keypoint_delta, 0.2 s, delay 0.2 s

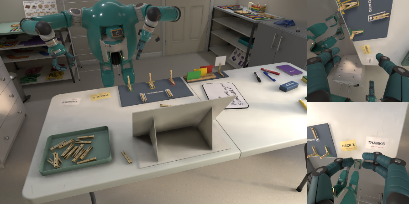R -493 481 1050, 26 96 4, -95 26 -18, 18, tips 0 -18 129, 12 17 131, -12 17 130. L -99 433 1149, -40 90 15, -7 13 -99, 88, tips 0 53 145, 12 -52 147, -12 -52 147. Base. Camera 1451, -2 57 82, 100 3 0

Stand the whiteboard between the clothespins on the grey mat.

R500499500496501499504498501t500500500i500500500m500500501 L500499500500500496500499505t500499500i500500500m500500500 B501509499
